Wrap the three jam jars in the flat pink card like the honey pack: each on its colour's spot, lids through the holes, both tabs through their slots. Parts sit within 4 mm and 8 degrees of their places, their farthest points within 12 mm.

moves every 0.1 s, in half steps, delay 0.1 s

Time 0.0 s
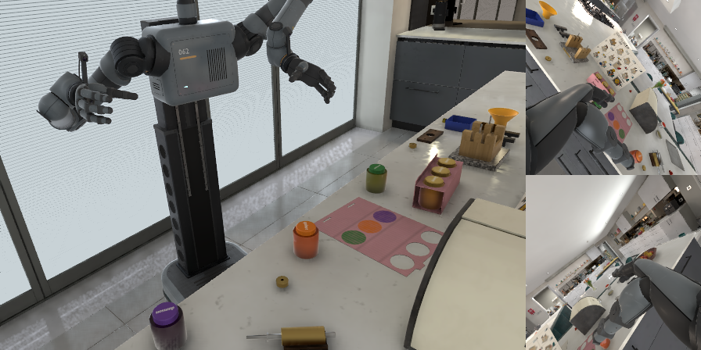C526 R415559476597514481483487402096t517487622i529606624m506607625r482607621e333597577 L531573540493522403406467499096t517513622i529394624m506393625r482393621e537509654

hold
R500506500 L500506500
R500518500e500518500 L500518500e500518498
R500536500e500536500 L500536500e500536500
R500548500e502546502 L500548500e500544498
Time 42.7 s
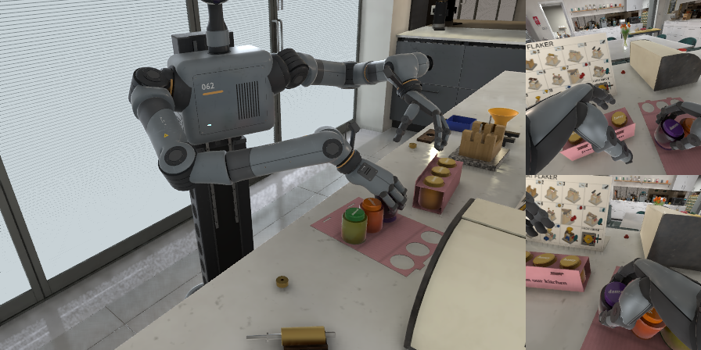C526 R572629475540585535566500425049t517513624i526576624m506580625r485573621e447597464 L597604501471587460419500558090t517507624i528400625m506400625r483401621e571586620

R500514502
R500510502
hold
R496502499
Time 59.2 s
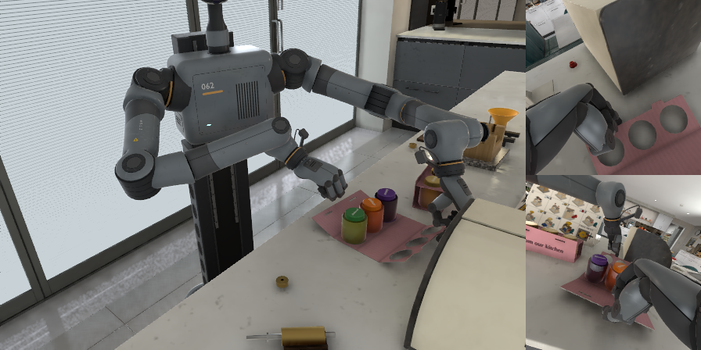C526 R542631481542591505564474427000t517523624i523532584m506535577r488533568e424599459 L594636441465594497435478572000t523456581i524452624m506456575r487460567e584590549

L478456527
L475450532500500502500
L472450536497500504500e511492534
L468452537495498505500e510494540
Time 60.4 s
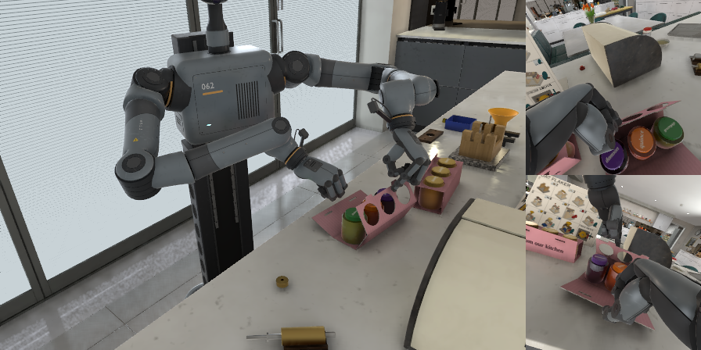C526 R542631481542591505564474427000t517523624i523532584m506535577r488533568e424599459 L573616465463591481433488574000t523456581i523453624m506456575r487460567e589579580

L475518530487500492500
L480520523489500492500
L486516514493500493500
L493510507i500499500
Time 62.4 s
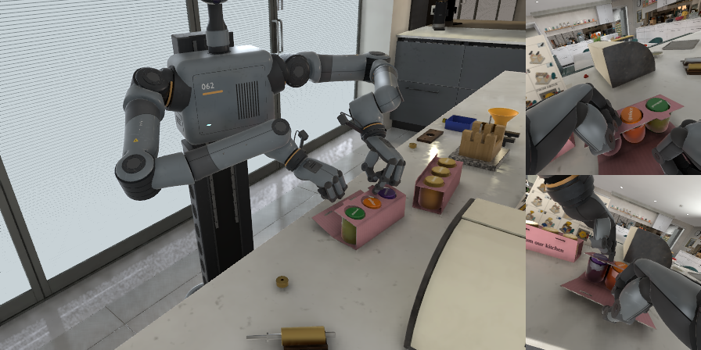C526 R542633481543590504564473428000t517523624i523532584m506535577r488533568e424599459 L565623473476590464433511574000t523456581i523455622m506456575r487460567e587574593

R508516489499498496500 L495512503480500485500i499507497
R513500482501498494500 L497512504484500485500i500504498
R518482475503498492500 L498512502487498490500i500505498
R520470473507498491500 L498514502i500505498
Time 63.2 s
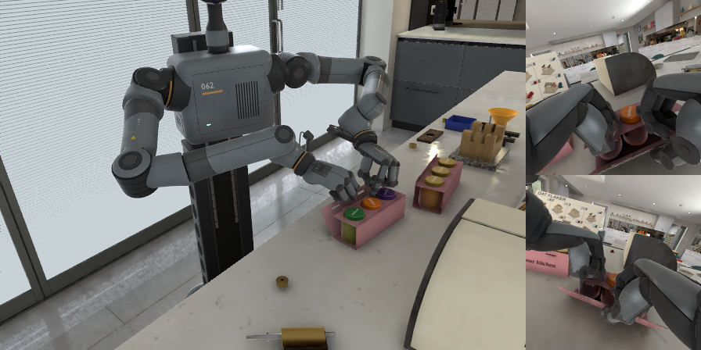C526 R549627472551585511563471428000t517522624i523532584m506535577r488533568e423597458 L565626473487586451436530571000t523456581i523461620m506456575r487460567e585579597

R520486477 Li500503498
R517490480
R515494482 Li500502499
R512496486
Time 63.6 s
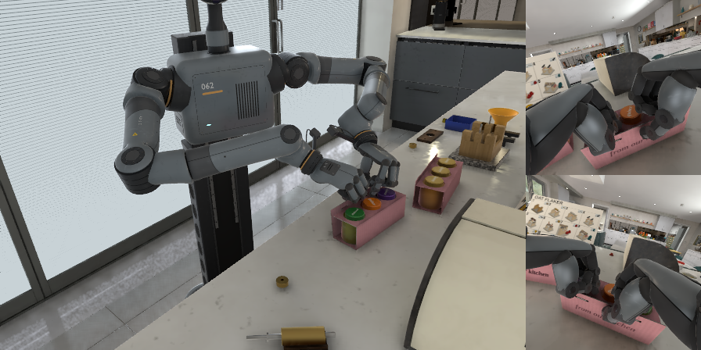C526 R553624468552585512563471428000t517521624i523532584m506535577r488533568e425594457 L565626473487586451436530571000t523456581i523461620m506456575r487460567e585579597

R510498489
R505500491
hold
R498502502
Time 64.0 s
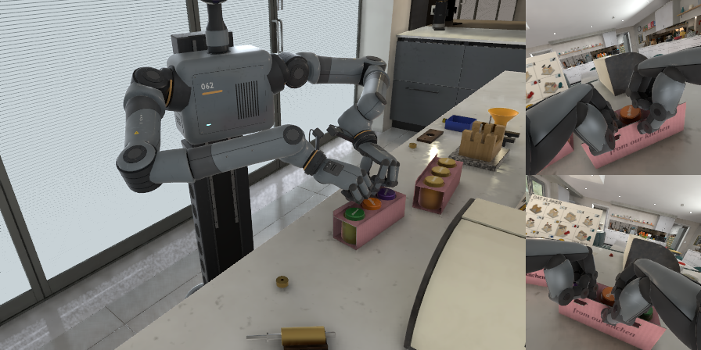C526 R555624466552585512563471429000t517518624i523532584m506535577r488533568e427593457 L565626473487586451436530571000t523456581i523460620m506456575r487460567e585579597

R491502509e491512505
R488504514e489514504
R488504514
R493502509
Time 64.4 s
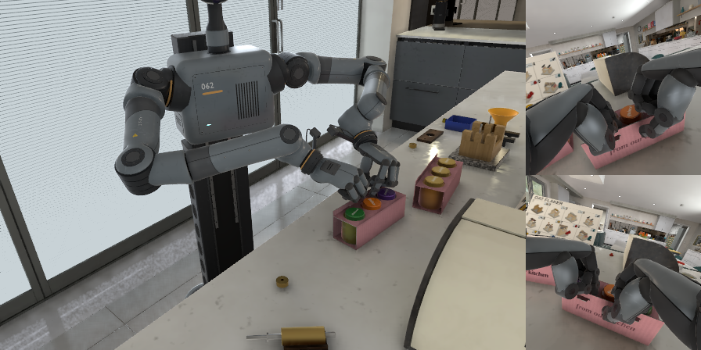C526 R553624468552584511563470428000t517522624i523532584m506535577r488533568e425595457 L565626473487586451436530571000t523456581i523461620m506456575r487460567e585579597

Li500501499
hold
hold
hold
Li500502499
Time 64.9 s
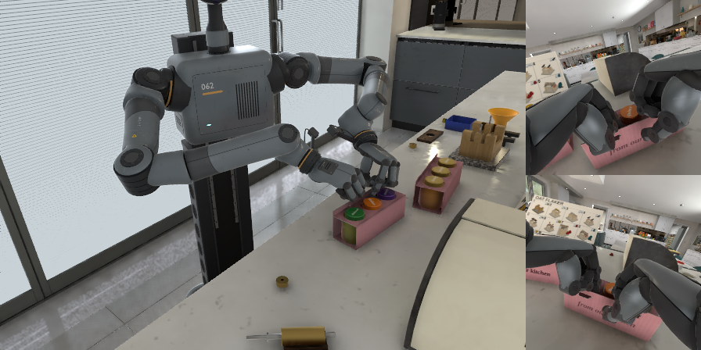C526 R552624469552585511563471428000t517523624i523532584m506535577r488533568e425595457 L565626473487586451436530571000t523456581i523460620m506456575r487460567e585579597

hold
R502502500 Li500503499
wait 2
R500500498
R500498498
R500490498 L503500496
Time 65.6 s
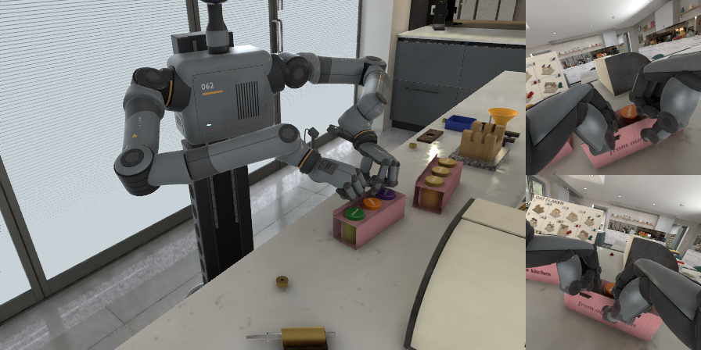C526 R552624469552585511563471428000t517523624i523532584m506535577r488533568e425595457 L565626473487586451436530571000t523456581i523461620m506456575r487460567e585579597

R502480498 L507486495
R500464498 L515460496504500503500i500502499
R496450497502500500500 L521442505505500507500i500495502
R484452487505500505500e499484496 L527442520510500512500i501493503e493404519
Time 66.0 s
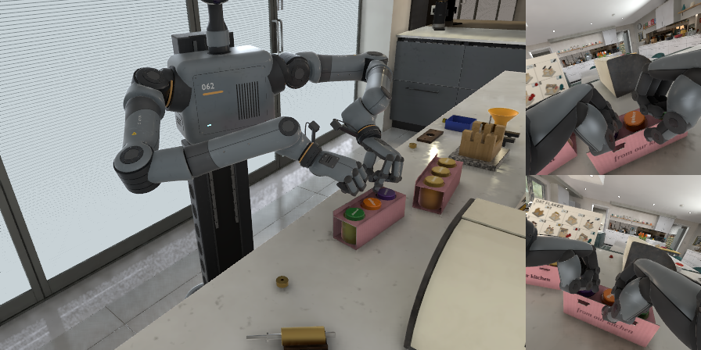C526 R552619469552585512563471428000t517523624i523532584m506535577r488533568e425593456 L567621473485587453435528571000t523456581i523460620m506456575r487460567e586575597

R474462474509500507500e481472489 L529452533514502514500e485426532
R474474472509500507500 L524462530512502514500i500497502
R481482479507500505500 L519472523508500511500
R490492488 L514484514
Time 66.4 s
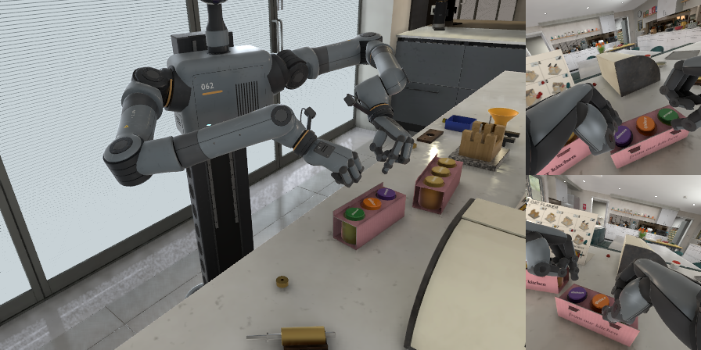C526 R548611464548586516564478427000t517523624i523532584m506535577r488533568e422587454 L572611479477589460433515573000t523456581i523453624m506456575r487460567e583560603

hold
hold
hold
hold
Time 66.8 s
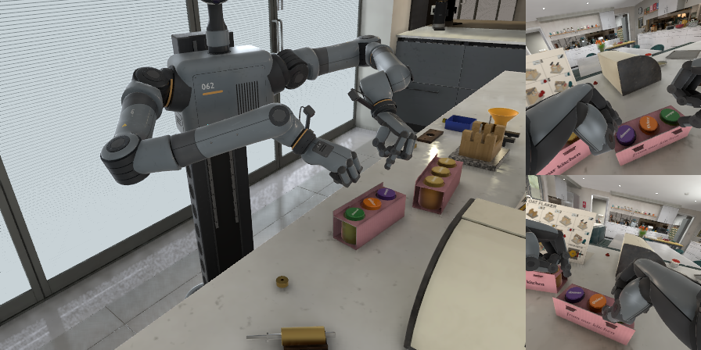C526 R547610463548586517564479427000t517523624i523532584m506535577r488533568e421586454 L573610480475589461433513573000t523456581i523453624m506456575r487460567e582563605

hold
R500500502
hold
hold
R491494493504500503500t500493500i500503510m500502512r500500511 L505492505502500502500
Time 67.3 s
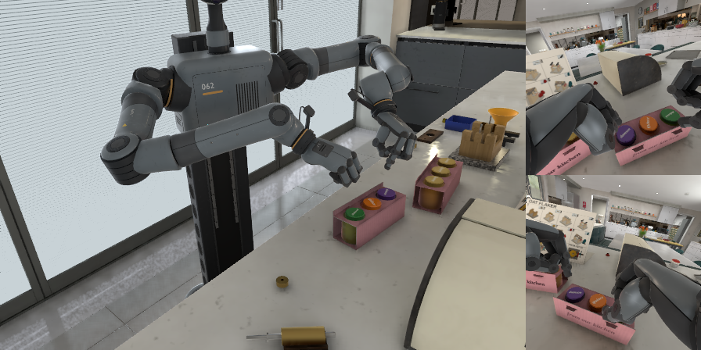C526 R547610463548586517565479427000t517523624i523532584m506535577r488533568e421586454 L573610480475589461433513573000t523456581i523453624m506456575r487460567e582563605

R483486481507500505500t500488500i502536538m500537545r498529547 L515484510505500507500
R472476469511500510500t500483500i504550539m500548543r497548550 L524474518508502511500
R462470460512500512500t500487500i504548523m500541526r496552533 L529468521510502512500
R456468455514500512500i502526504m500521505r498526508 L527472518509500509500
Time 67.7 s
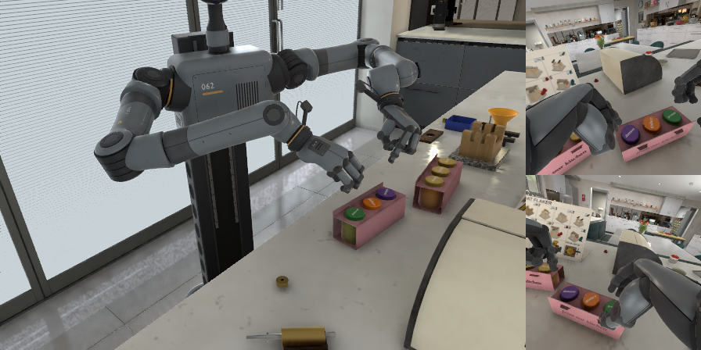C526 R542607458543588522565487425047t517509624i526572624m506573621r486567618e418584453 L577605483470589465433506574000t523456581i523453624m506456575r487460567e581565607

R458470455514500512500i501511500m500512502r499515501 L518480513507500507500
R469478465513500510500 L509488507503500505500
R481486479507500505500m500505501
R493492491504500503500
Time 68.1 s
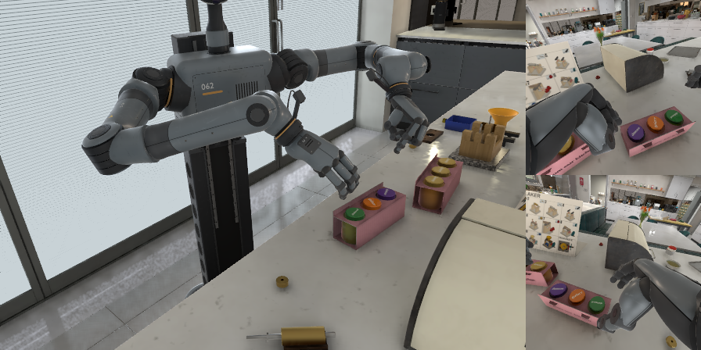C526 R534601450536588530566499425069t517504624i527590625m506589625r484590621e413579452 L580602486465588468433500574000t523456581i523453624m506456575r487460567e581567608

R498498498
hold
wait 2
Lt500500502i500497501m500500501
Lt499502516i501484504m500499511r500501504
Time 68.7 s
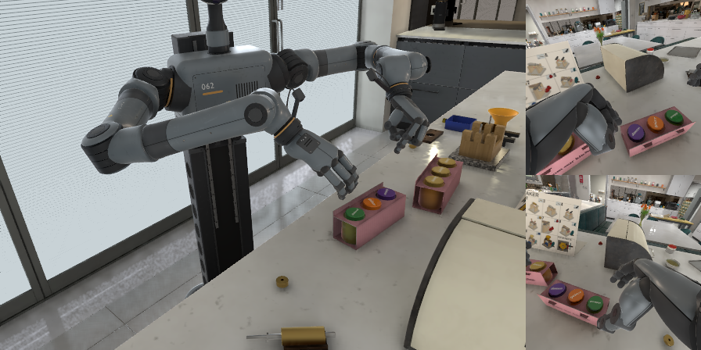C526 R534601449535588531566500425069t517504624i527590625m506590625r484590621e413578452 L580602486465588468433500574000t523456581i523453624m506456575r487460567e581568608

Lt496519537i503463504m500486533r500499524
Lt494547538i504454500m500456545r499473549
Lt495550523i504460496m500443535r496445548
Lt498535505m500453514r495438525
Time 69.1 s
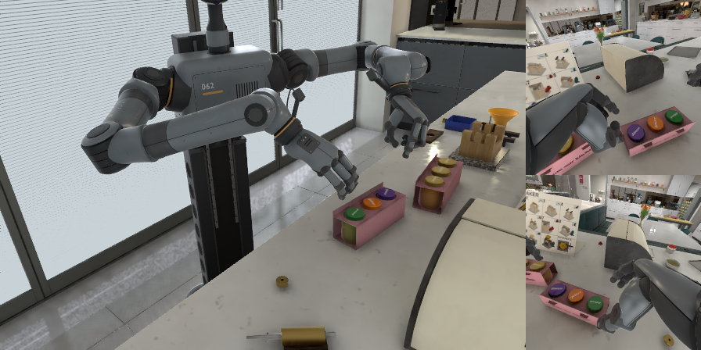C526 R534601450535588531566500425069t517504624i527590625m506590625r484590621e413579452 L580602486465588468433500574029t520475617i527418628m506441611r487457596e581567608

Lt499517498i501490497m500481501
Lm500491499r498483498
Lt500504499r499494499
hold
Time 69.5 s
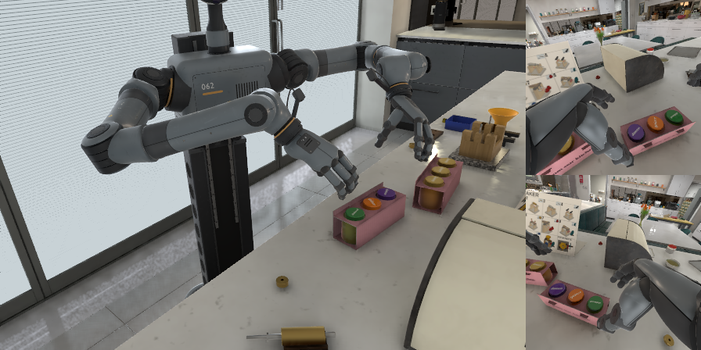C526 R534601450535588531566500425069t517504624i527590625m506590625r484590621e413579452 L580602486465588468433500574096t517511622i529395624m506396625r482396622e581567608

hold
hold
hold
hold
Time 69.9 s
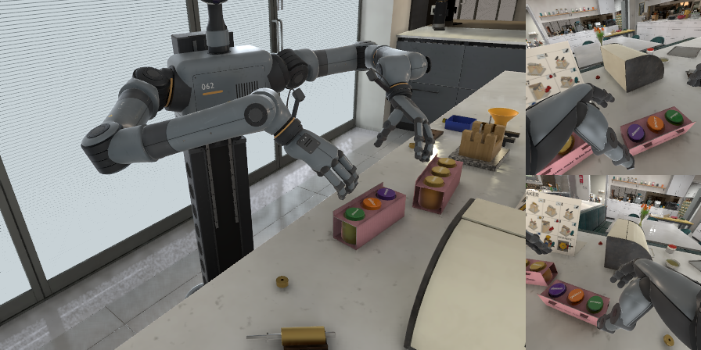C526 R534601450535588531566500425069t517504624i527590625m506590625r484590621e413579452 L580602486465588468433500574096t517513622i529394623m506393625r482393621e581567608

hold
hold
hold
hold
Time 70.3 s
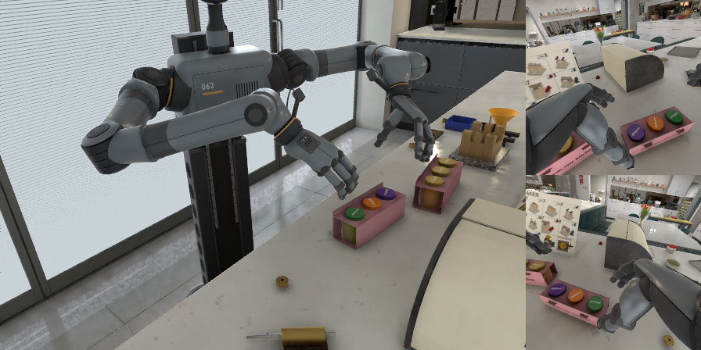C526 R534601450535588531566500425069t517504624i527590625m506590625r484590621e413579452 L580602486465588468433500574096t517513622i529394623m506393625r482393621e581568608

done
